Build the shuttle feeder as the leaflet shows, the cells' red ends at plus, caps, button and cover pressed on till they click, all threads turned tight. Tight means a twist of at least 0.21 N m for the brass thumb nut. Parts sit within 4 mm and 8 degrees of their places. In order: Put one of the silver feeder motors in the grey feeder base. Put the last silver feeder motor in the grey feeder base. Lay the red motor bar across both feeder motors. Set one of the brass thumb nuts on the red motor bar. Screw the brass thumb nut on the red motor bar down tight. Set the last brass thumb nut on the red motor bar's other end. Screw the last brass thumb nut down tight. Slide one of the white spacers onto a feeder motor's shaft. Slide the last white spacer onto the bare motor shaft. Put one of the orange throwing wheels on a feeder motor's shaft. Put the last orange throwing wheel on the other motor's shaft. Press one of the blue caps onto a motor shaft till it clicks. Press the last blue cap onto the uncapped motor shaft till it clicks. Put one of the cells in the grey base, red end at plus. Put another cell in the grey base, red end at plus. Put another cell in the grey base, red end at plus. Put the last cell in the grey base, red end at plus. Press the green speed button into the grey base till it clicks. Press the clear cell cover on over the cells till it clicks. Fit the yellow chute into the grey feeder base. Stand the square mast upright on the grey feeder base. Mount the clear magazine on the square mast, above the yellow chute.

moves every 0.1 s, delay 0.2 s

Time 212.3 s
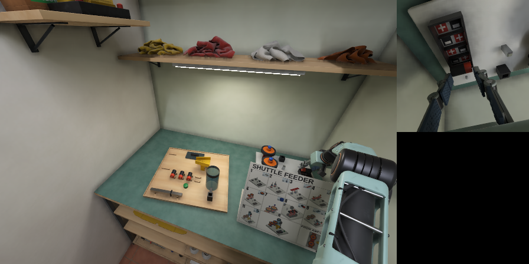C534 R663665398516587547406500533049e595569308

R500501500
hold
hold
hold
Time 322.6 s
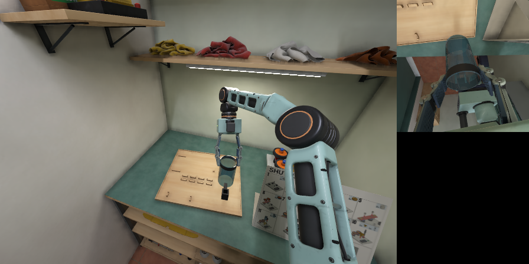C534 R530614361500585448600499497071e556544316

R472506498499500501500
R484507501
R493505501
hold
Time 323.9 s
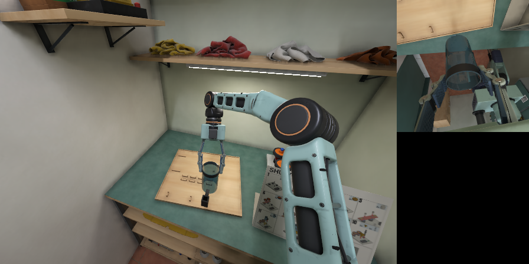C534 R512618356493587451599500486071e550538312

R495503498508527497500e485469468
R499500501508530496500e483471467
R503498503508531495500e482475468
R507495505507530494500e483480471
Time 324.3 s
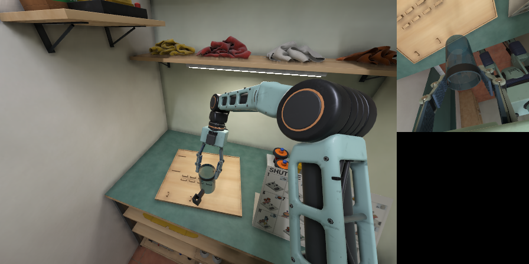C534 R509620354483592464590500457071e545526300

R508493507505528494500e485485476
R508492507503524495500e488490482
R508492506503519496500e491493486
R507494504502513497500e494495490
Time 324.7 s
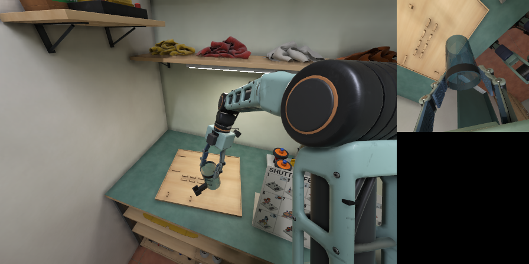C534 R511618357479596485558500418071e538517288

R504497502501506498500
R501499501500502499500
hold
hold
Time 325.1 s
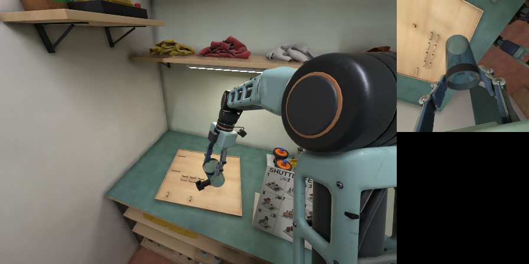C534 R514616358480598491543500410071e535514284

R500500500
R501500503
R503498511500501501500
R508496521500504501500
R517495531499508501500
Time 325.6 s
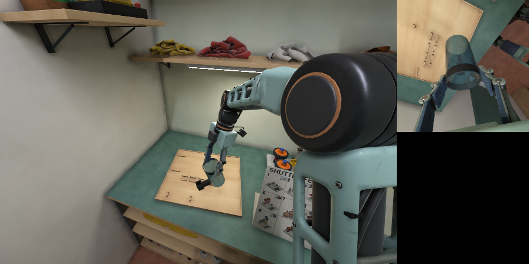C534 R514616359480598490543500410071e535515284

R525494534499513502500
R529495528500516503500
R528495521501518503500
R526495515500518502500
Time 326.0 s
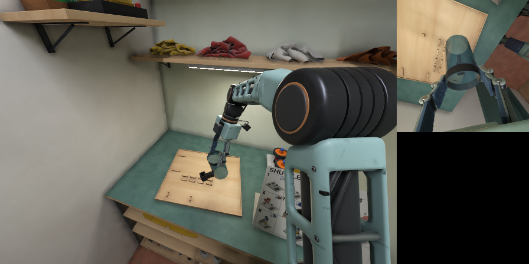C534 R521614370478597491532499405071e537519292

R525497513500518502500
R524498511500518503500
R523497509500518503500
R522496508500518502500
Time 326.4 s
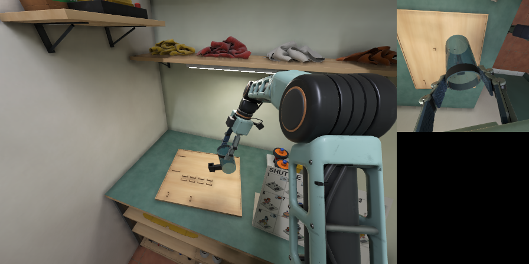C534 R531612377473596497509500400071e542521295

R521497508501518502500
R521497507501518502500
R522497506501518503500
R520498506501518503500
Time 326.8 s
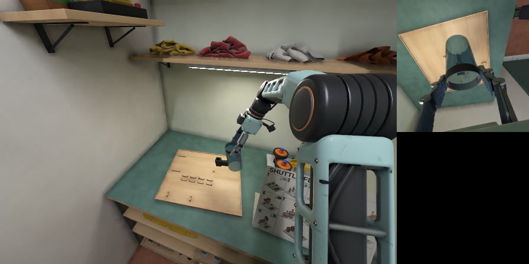C534 R542611382469595507478500402071e545521294

R520498506501518502500
R520497505501518502500
R520497504502518502500
R521498505502518502500
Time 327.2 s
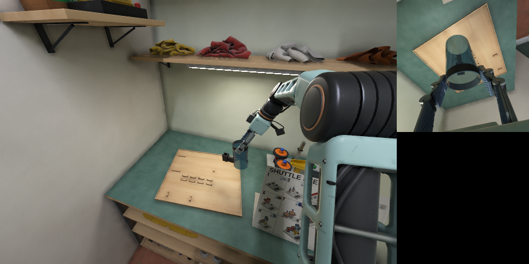C534 R552610384468593517452499412071e547520292

R521498504502518502500
R520498505502518502500
R521498504502518502500
R521498504502518502500
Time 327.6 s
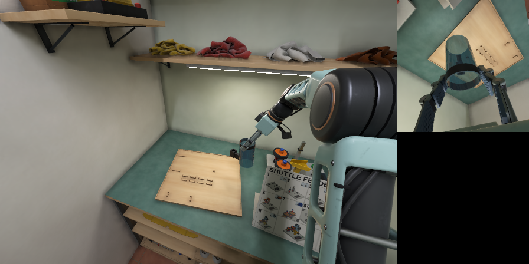C534 R560609386471592528430500429071e548518289

R522498504502518501500
R522497504503518501500
R522497504503518501500
R524497504503518501500
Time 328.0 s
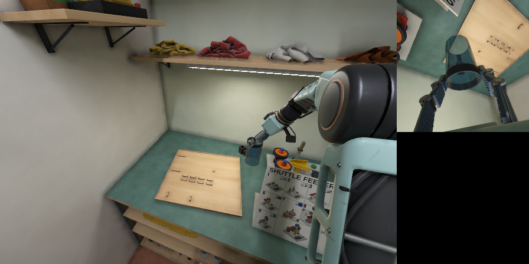C534 R570608388478590538413499451071e548517287

R526498504502518501500
R527498504502518500500
R529497504503518500500
R531497504503518500500
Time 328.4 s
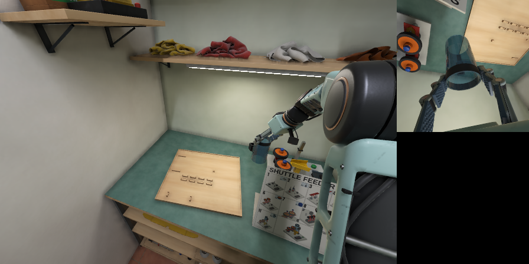C534 R580607390488588546403499476071e548516285

R537497504503518500500
R544497505503516500500
R550496506502512499500
R554496506501507499500
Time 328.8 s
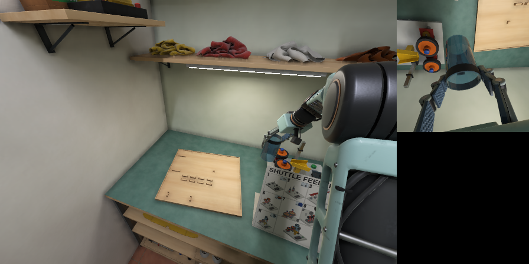C534 R594606391501586551400499504071e548517287

R555497506
R554497506501501500500
R554496507
R552497508
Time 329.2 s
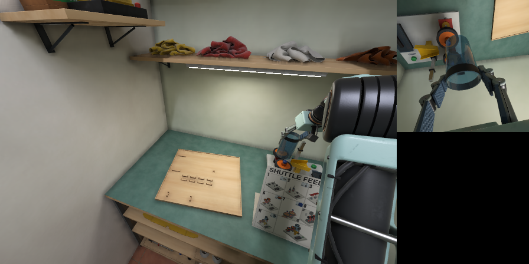C534 R617605394508585551401499515071e556522294

R552497509
R548498512
R541498513
R527499514
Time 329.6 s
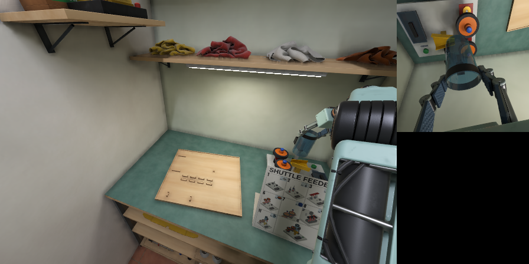C534 R640604397507586551401499516071e571534301

R514498511
R505498506
hold
hold
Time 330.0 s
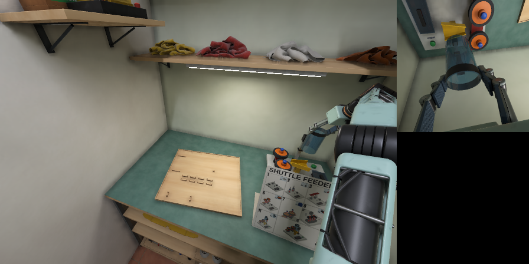C534 R652604402507585551401499516071e583548306

hold
hold
R500504500
R501508500
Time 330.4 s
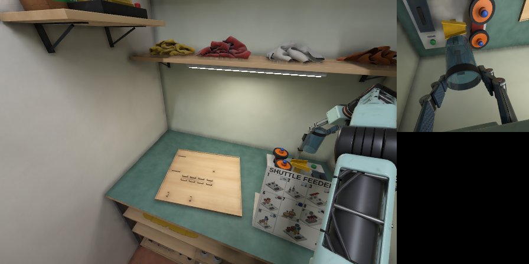C534 R653603402508585552401499516071e584549306

R500508500501501501500
R500506500
R500504500500500500500
R500504500
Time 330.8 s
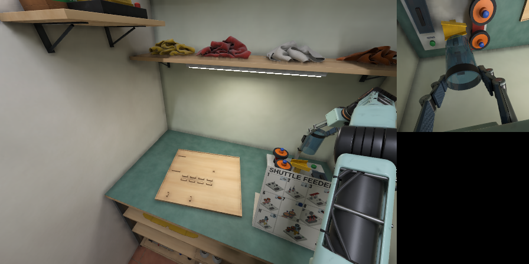C534 R654606402508585553401498517071e583549306

hold
hold
hold
R500500500
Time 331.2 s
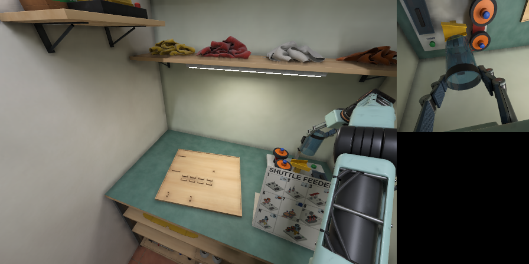C534 R654608402508585552401499517071e583549306

R500501500
R500506500
R500512500
R500517500
R500520500
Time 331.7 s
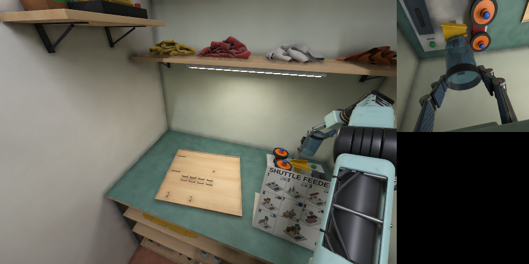C534 R654610402508585552401499517071e583549306

R500520500
R500518500
R500512500
R500508499500500500510
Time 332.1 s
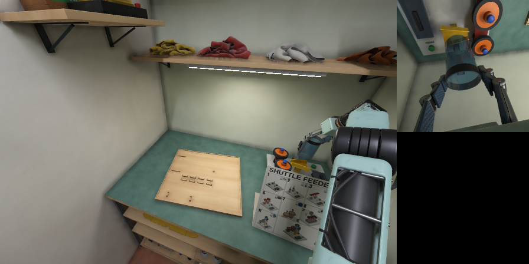C534 R654618402508585552401499517071e583550307

R500503499500500500506
hold
hold
R500500500500500500522
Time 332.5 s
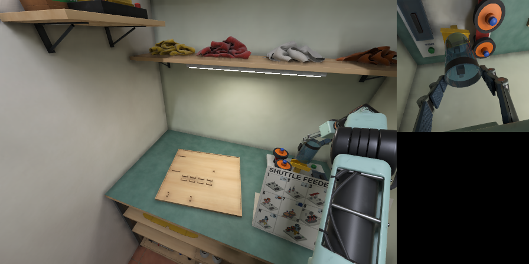C534 R654621402508585553401499517077e583550307

hold
hold
hold
hold
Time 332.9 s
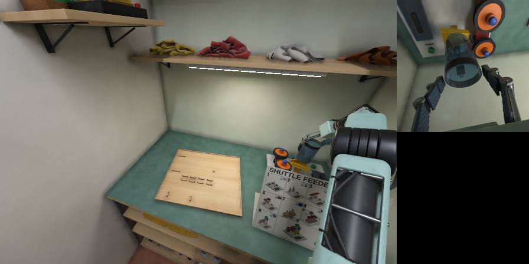C534 R654621402508585552401499517093e583550307

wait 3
R500493500
R500486500
R500480500
R499478498
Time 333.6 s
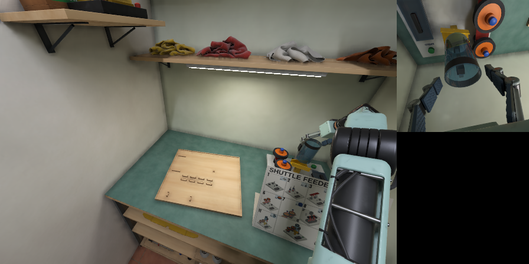C534 R653620402508585552401499517099e583550307

R494475492
R488474484
R482480473
R477490466
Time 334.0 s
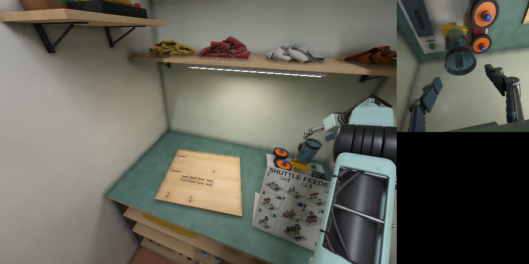C534 R652611401508585552401499517099e581546305

R476498466
R479502471
R486505480
R493506489
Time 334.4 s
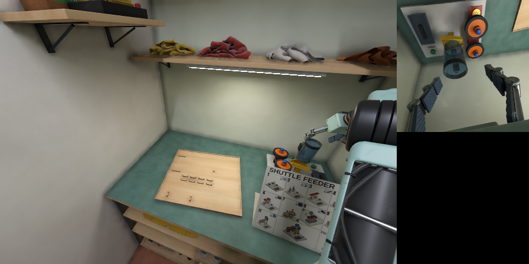C534 R643605388508584553401499517099e571529296

R497505496
hold
hold
hold
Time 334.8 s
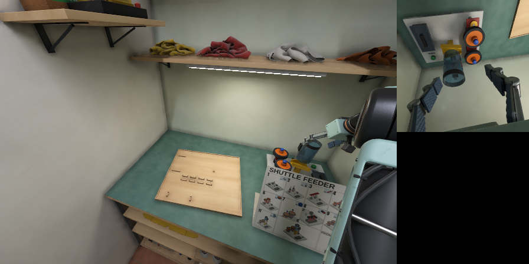C534 R639607382508584553401499517099e568525291

hold
hold
hold
hold
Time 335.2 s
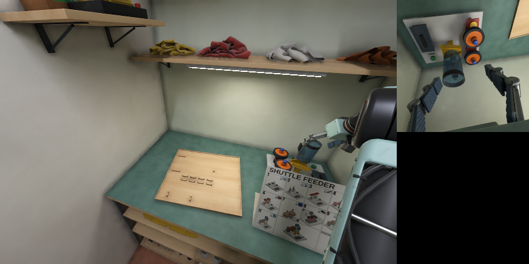C534 R639607382508585552401499517099e568525291

hold
hold
hold
hold
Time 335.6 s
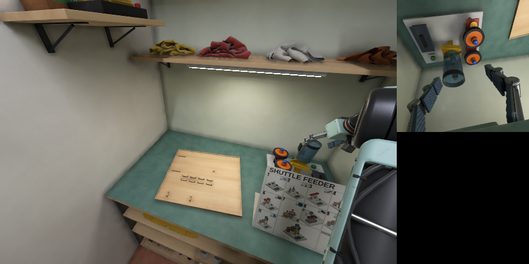C534 R639607382508585552401499517099e568525292

done
